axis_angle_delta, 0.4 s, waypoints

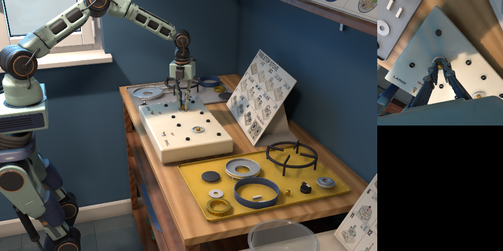R 647 48 927, 1 0 -100, 84 -54 0, 14. Base. Camera 172 -1599 1667, 26 86 -44, 96 -29 -1

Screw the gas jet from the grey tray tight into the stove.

position: 0.0 0.0 -0.4; rotation: 0.00 0.00 -1.00 51.4; gripper: 0.0
